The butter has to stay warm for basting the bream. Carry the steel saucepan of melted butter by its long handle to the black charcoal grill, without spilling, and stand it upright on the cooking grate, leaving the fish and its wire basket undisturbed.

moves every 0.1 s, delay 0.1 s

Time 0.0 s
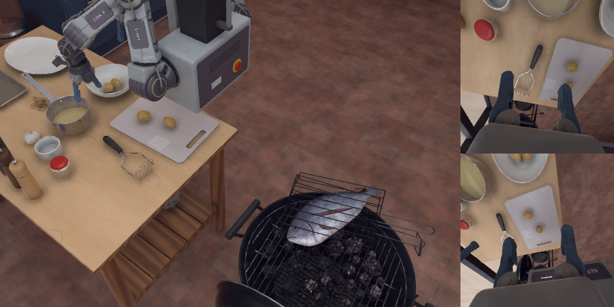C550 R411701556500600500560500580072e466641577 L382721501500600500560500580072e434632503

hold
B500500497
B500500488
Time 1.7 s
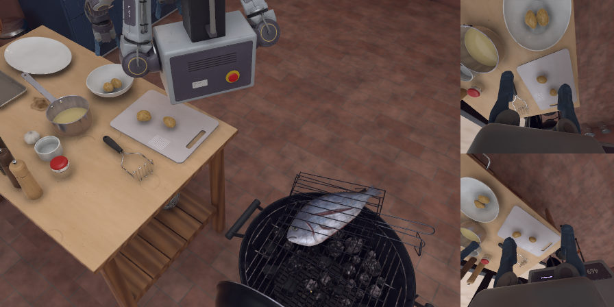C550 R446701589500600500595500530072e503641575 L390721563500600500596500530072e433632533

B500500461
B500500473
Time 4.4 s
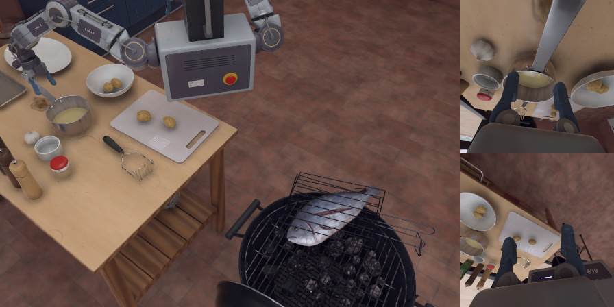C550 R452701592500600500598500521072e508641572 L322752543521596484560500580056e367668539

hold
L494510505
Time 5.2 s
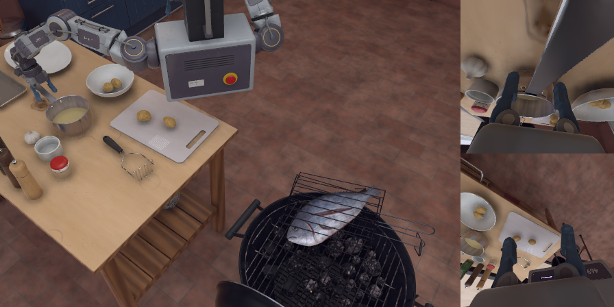C550 R452701592500600500598500521072e508641572 L318767546521596484560500580056e363684539

L499509500501500501460
L500504501501500501460
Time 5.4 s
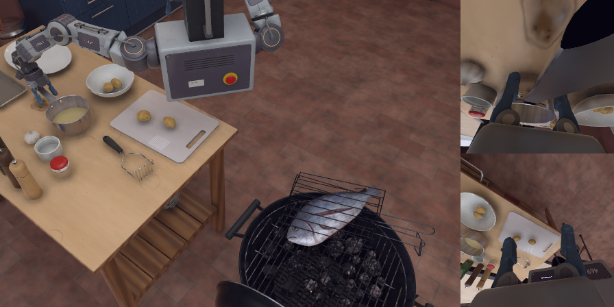C550 R452701592500600500598500521072e508641572 L318769547521596484560500580046e362686539

L500502500500501500460
L500500500500501500467
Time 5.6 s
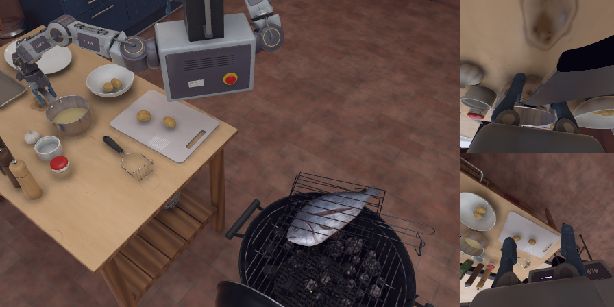C550 R452701592500600500598500521072e508641572 L318770547521597485560500580028e362686539

L500500500500500500500
hold
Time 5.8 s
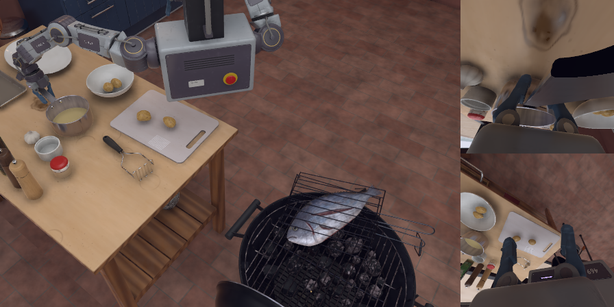C550 R452701592500600500598500521072e508641572 L318770547521597484560500580019e362686539

hold
hold
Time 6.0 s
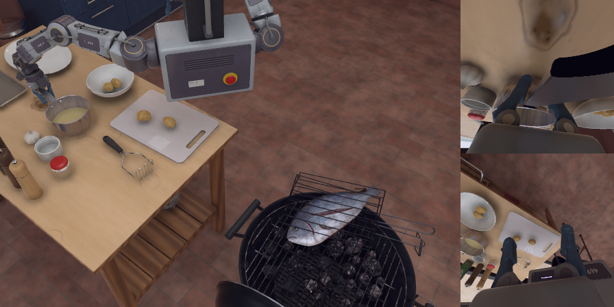C550 R452701592500600500598500521072e508641572 L318770547521597484560500580018e362686539

L500493500
L501484500499500499500
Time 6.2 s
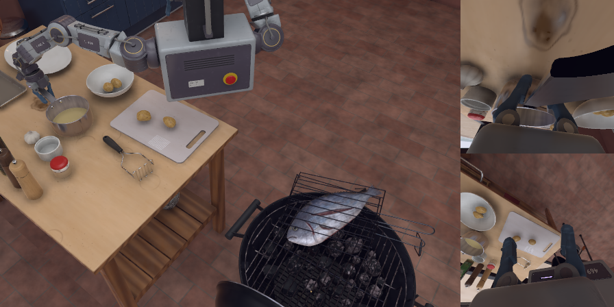C550 R452701592500600500598500521072e508641572 L318770547521597484560500580018e363685539

L501470500
L501458499
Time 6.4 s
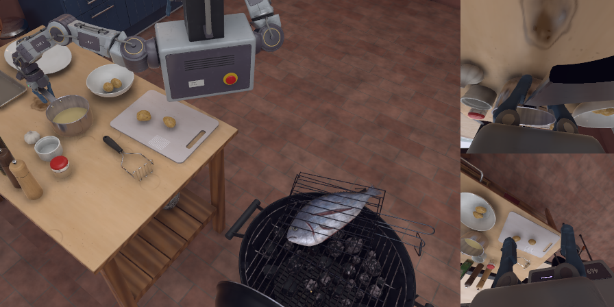C550 R453701592500600500598500521072e508641572 L318768547519597485560500580017e363681539

L506447496
L510440492
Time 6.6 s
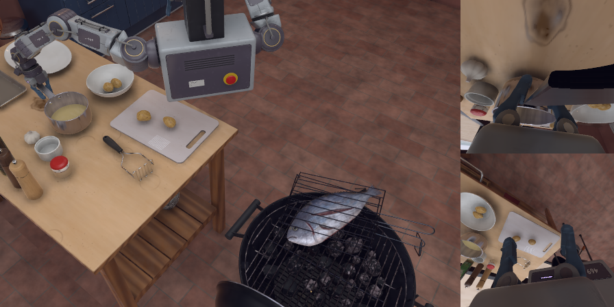C550 R453701592500600500598500521072e508641572 L318760546519597485560500580017e365674539

L520442485
L529449478497500496500
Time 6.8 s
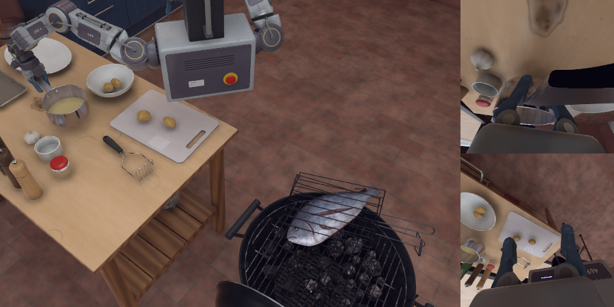C550 R453701592500600500598500521072e508641572 L320750545519597486560500580017e369665538

L538463471
L544474467
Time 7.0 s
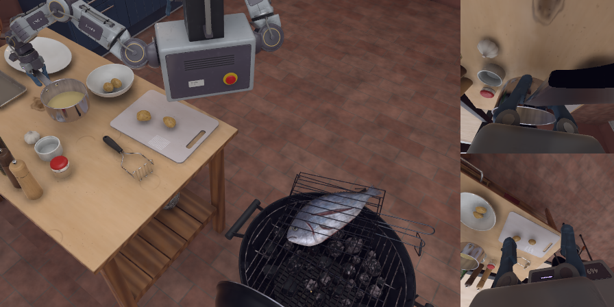C550 R452701592500600500598500521072e508641572 L324743542518597486561500579017e371660538

L545484466
L543489468
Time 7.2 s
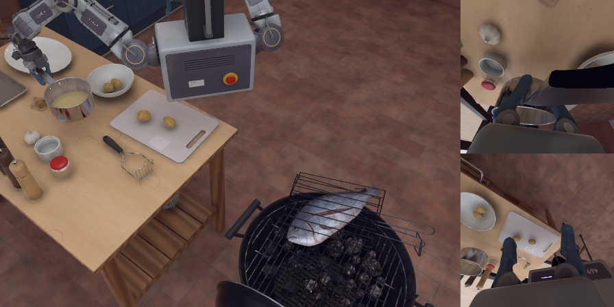C550 R453701592500600500598500521072e508641572 L333738535518597486561500579017e380649537

L534493473
L525495481
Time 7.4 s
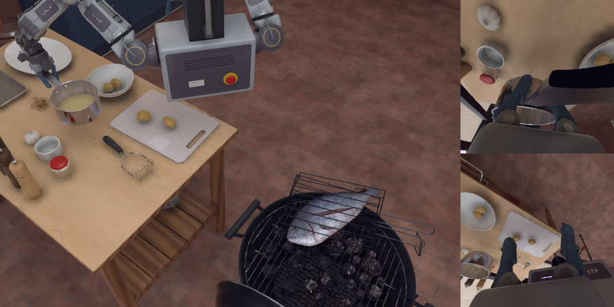C550 R453701592500600500598500521072e508641572 L339737531518597486561500579017e382647537

L514497489
L507497495
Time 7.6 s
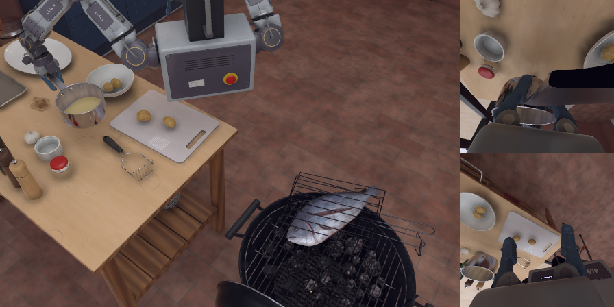C550 R453701592500600500598500521072e508641572 L344737527519597485561500580017e385644537

hold
hold
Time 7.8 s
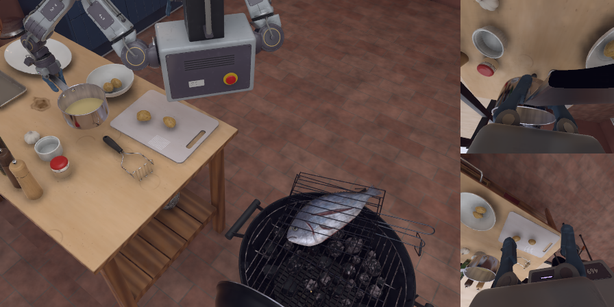C550 R453701592500600500598500521072e508641572 L346737526520597485560500580017e386644537

hold
L500498500 B499499500
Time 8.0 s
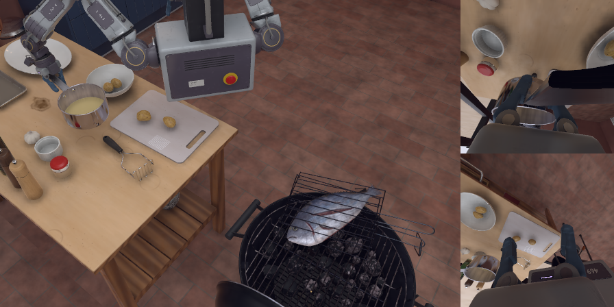C550 R453701592500600500598500521072e508641572 L346737526520597485560500580017e386644537

B497497501
B493494502
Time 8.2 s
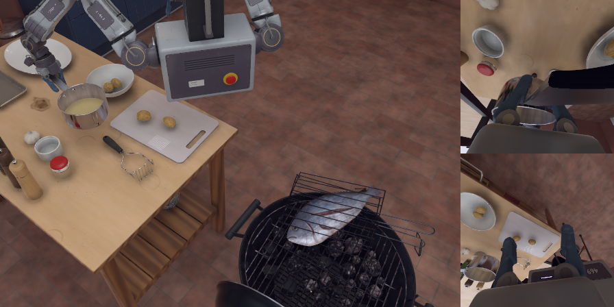C550 R453701592500600500598500521072e508641572 L346737526520597485560500580017e386644537

B488490503
B484486504
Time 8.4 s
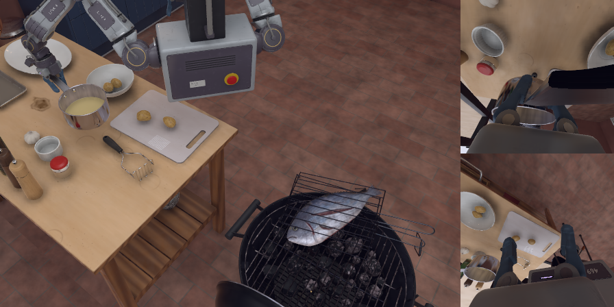C550 R454701591500600500598500522072e509641571 L347737525520597485560500580017e387644536

B480483506
B477480507
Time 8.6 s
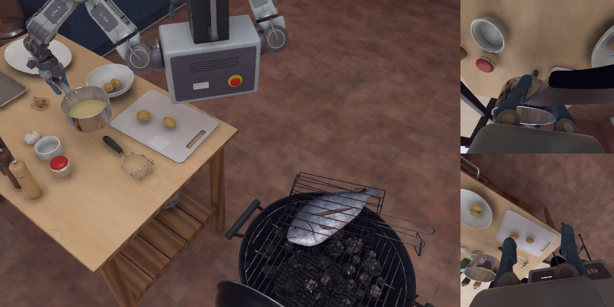C550 R458701587500600500597500522072e514641567 L352737520520597485560500580017e393644531

L500498499497500496500 B473477507
B469474508
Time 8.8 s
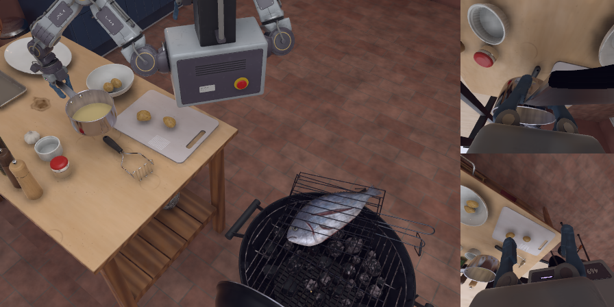C550 R461701584500600500597500523072e517641565 L356737516520597485559500581017e395644528

L501498499497500496500 B466472509
B463470510
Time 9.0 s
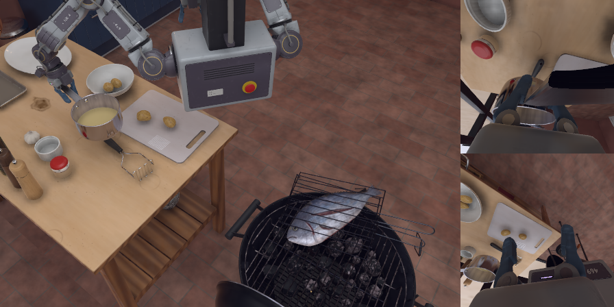C550 R467701579500600500597500524072e523641561 L362737509522596485558500581017e401644522

B459467511
B456465512
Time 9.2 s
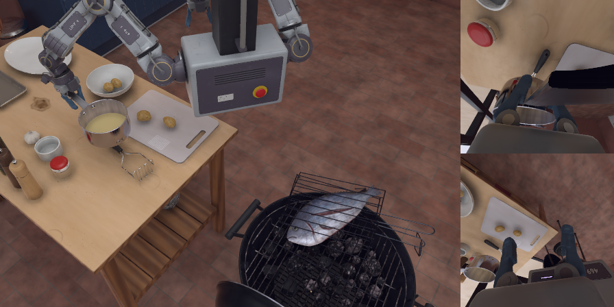C550 R476701570500600500597500526072e534641552 L373737499522596485556500583017e414644511

B453463513
B450462513
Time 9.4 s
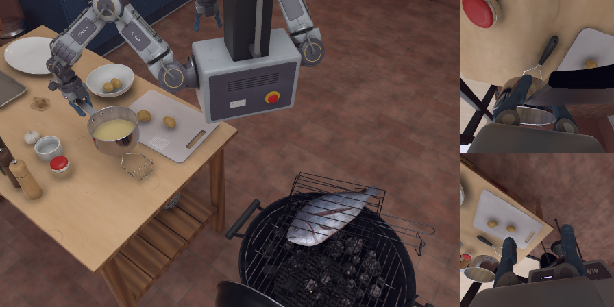C550 R485701562500600500596500528072e543641545 L383737489522596485555500584017e424644501

L500497500498500497500 B447460513
B445459514
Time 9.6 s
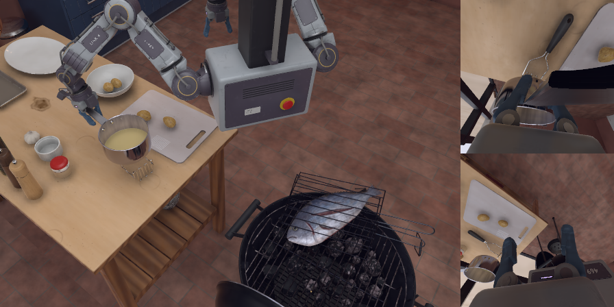C550 R492701556500600500596500529072e548641541 L391737481523596486554500584017e429644496

L501498499 B444457515
L500498499498500497500 B443456515
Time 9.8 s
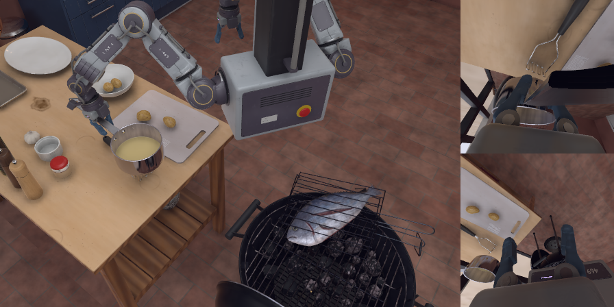C550 R505701544500600500595500532072e565641528 L406737467523596486551500586017e447644480

B441455515
B440455515
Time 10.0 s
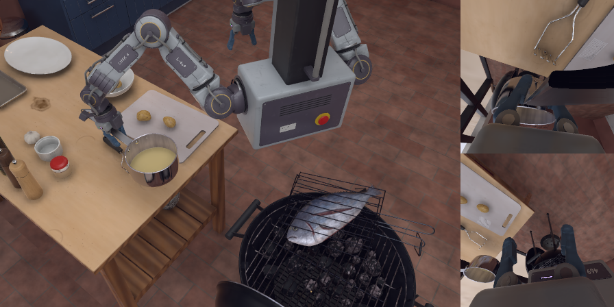C550 R516701534500600500594500534072e577641520 L419737455524596487549500587017e460645469

B440454516
B440454516
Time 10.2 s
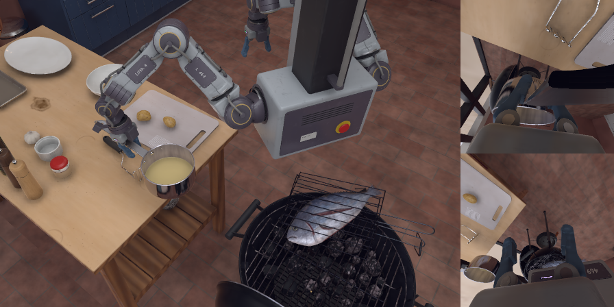C550 R528701524500600500593500536072e589641512 L433737443524596487547500588017e473645458

B440454516
B440455515
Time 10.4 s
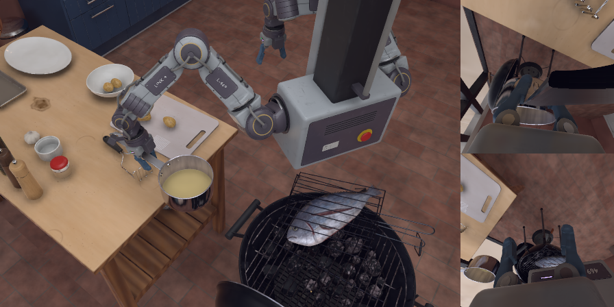C550 R541701515500600500592500538072e601641504 L447737431524596488545500589017e487645447

B440455515
B441455515
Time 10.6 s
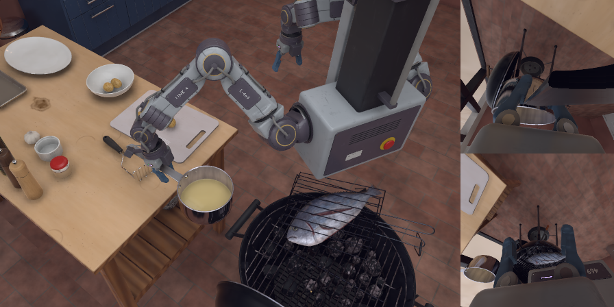C550 R553701506500600500591500540072e614641496 L462737420525596488543500590017e501645437

B442456515
B444457515
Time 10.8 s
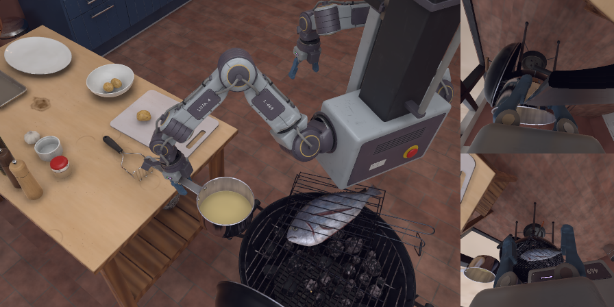C550 R565701497500600500591500542072e626641489 L476737409525596489541500591017e515645427

B446459514
B448461514
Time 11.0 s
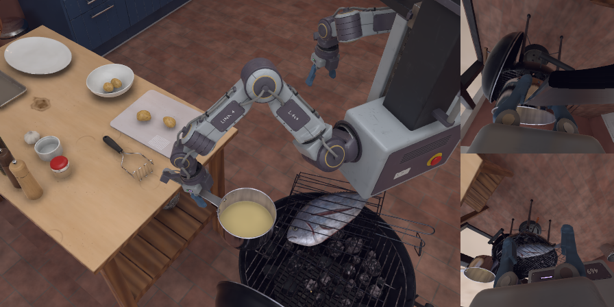C550 R577701489500600500590500544072e638641482 L490737399525596489539500592017e528645418

B450462513
B452464512
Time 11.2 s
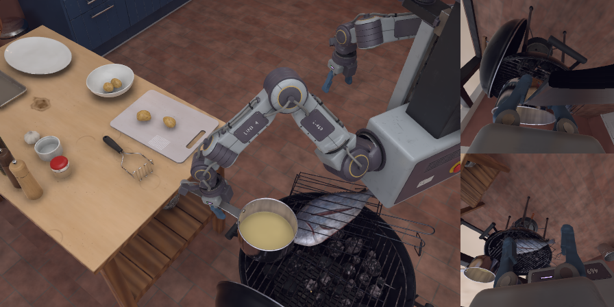C550 R588701482500600500589500546072e649641477 L503737390525596490537500593017e540645411

B455466512
B458469511
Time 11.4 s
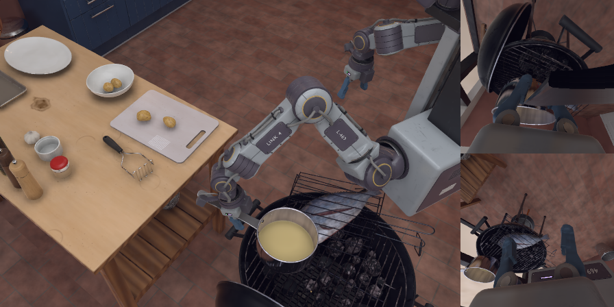C550 R599701476500600500588500548072e659641472 L515737382525596490536500593017e552645404

B462471510
B465473509
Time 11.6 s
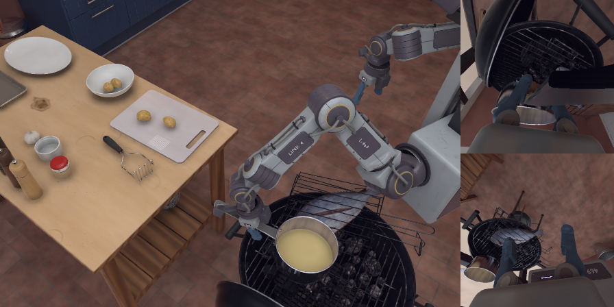C550 R608701471500600500587500549072e668641467 L525737376526596491534500594017e561645398

B468476508
B472479507
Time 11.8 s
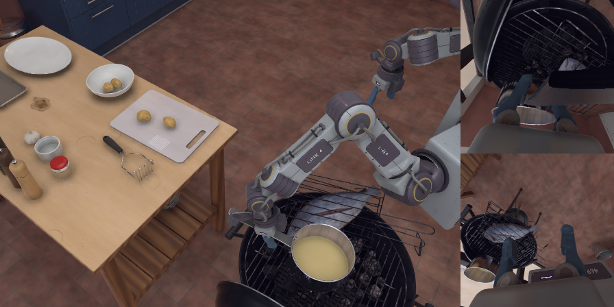C550 R615701466500600500586500550072e675641464 L534737370526596491533500594017e570645393

B476482506
B480485506
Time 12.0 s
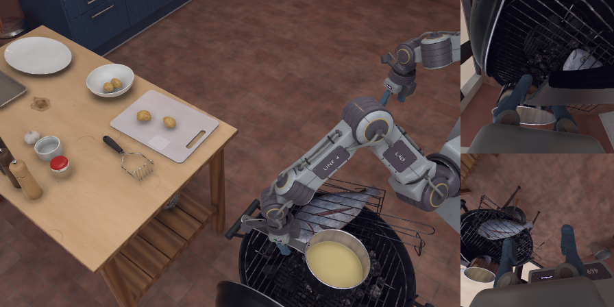C550 R622701463500600500586500551072e681641462 L541737366526596491532500595017e576645390

B484488505
B488491503
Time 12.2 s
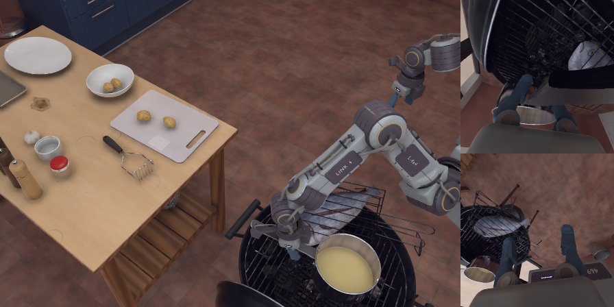C550 R626701461500600500585500552072e685641460 L546737363526596492531500595017e580645387

B492494502
hold
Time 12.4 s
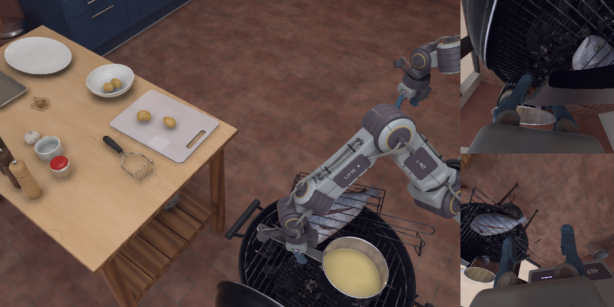C550 R628701459500600500585500552072e687641459 L549737362526596492531500595017e582645386

hold
hold
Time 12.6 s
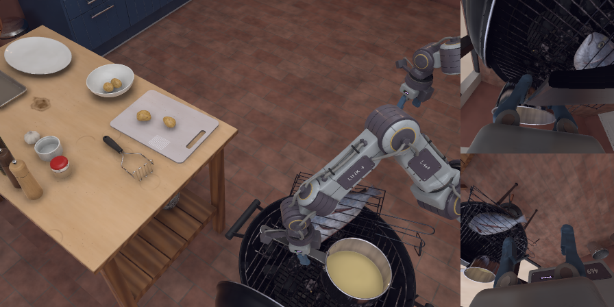C550 R629701459500600500585500552072e687641459 L550737361526596492531500595017e582645386

L496508499
L494520498
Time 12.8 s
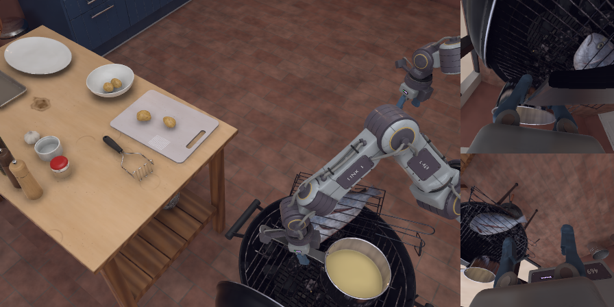C550 R628701459500600500585500552072e687641459 L549737361526596492531500595017e582645386

L492535499
L492544500
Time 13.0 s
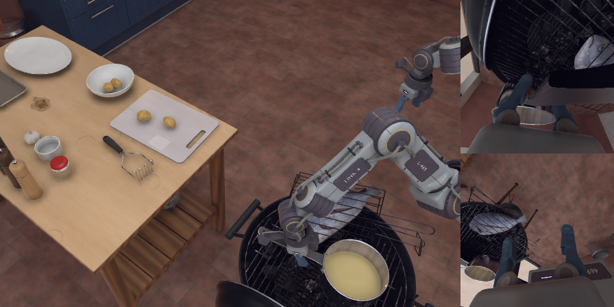C550 R628701459500600500585500552072e687641459 L548742361526596492531500595017e578649385

L495546500499500497500
L497542500
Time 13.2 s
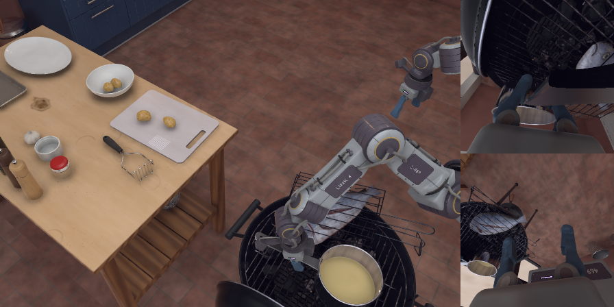C550 R628701459500600500585500552072e687641459 L546751361526596492531500595017e573654384

L499532500
L499523500
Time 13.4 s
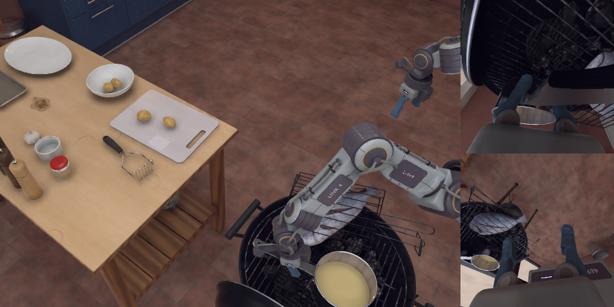C550 R628701459500600500585500552072e687641459 L546759361525596492531500595017e570659383

L500516500
L500511499
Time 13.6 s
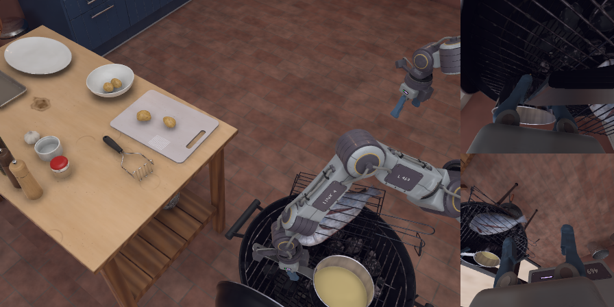C550 R628701459500600500585500552072e687641459 L546763361525596492531500595017e568662383

hold
L500502500
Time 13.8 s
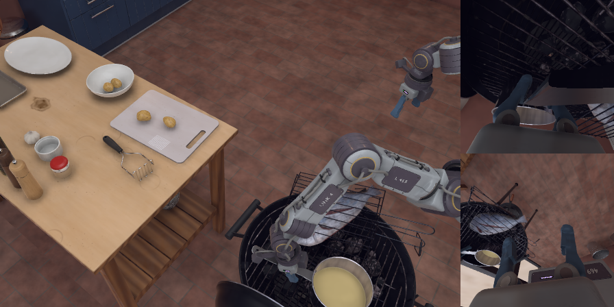C550 R628701459500600500585500552072e687641459 L546765361528596491531500595017e568663383

hold
L500502500500500500500
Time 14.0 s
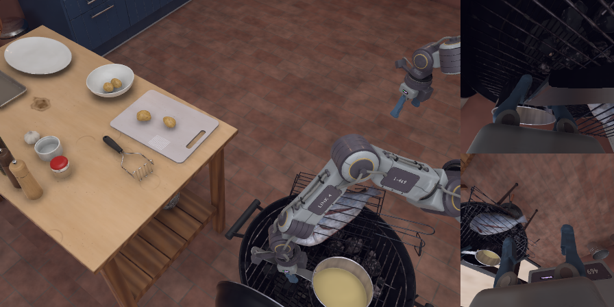C550 R628701459500600500585500552072e687641459 L546765361528596491531500595017e568663383

hold
L500504500501500504529
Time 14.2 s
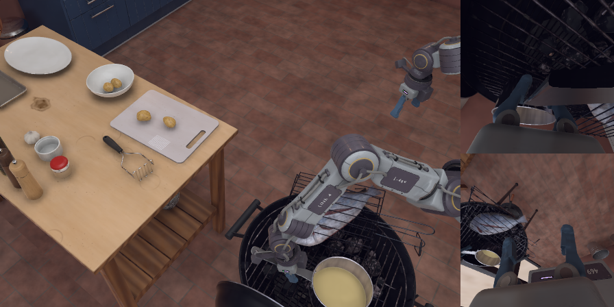C550 R628701459500600500585500552072e687641459 L546765361528595491530500595017e568663383

hold
hold
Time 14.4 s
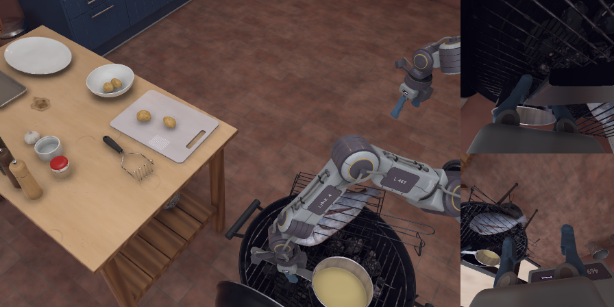C550 R628701459500600500585500552072e687641459 L545765361526596491530501595019e568663383

hold
L502501500
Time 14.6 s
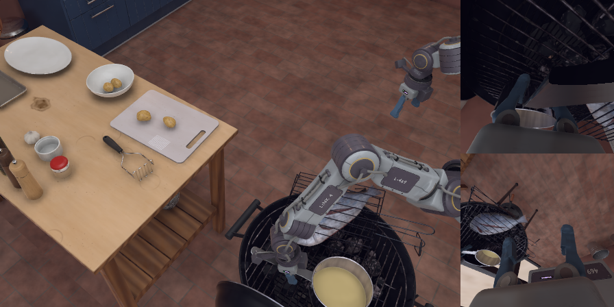C550 R628701459500600500585500552072e687641459 L545765361525597491530501595028e568663383

hold
hold
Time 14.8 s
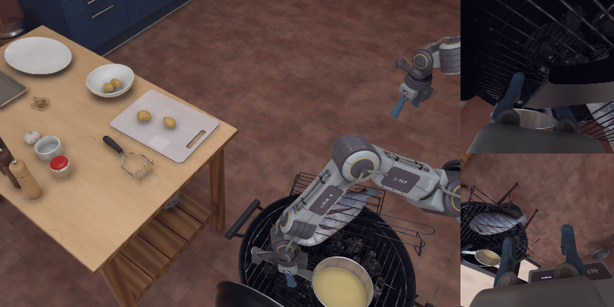C550 R628701459500600500585500552072e687641459 L546765361524597492530501595047e568663382

hold
L501500500500500499504
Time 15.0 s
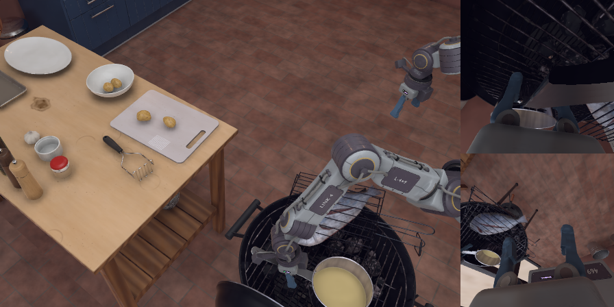C550 R628701459500600500585500552072e687641459 L546765361524597492530501595046e568663382

L501493500
L500483500500500499512
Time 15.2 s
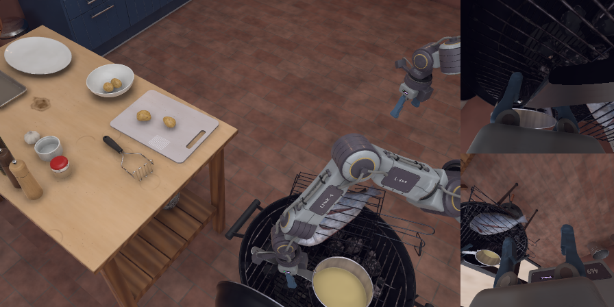C550 R628701459500600500585500552072e687641459 L546765361524597492530500595046e568663382

L497468501
L495457502500500500512
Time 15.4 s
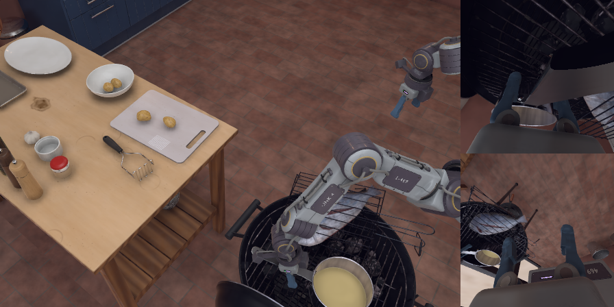C550 R628701459500600500585500552072e687641459 L546762361525597492530500595058e570659383

L494451502
L494450502500500499509
